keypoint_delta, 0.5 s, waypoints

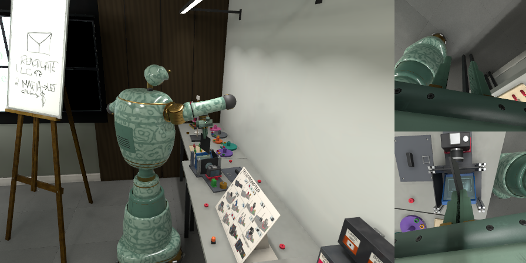R 85 640 1634, 13 97 -22, -87 0 -50, 2. L -374 723 1984, -1 100 -1, 77 1 64, 32. Base. Camera 919, 1 35 94, 100 -4 0

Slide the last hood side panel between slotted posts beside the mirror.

R449494498490500490495500499 L500500500 B500500500
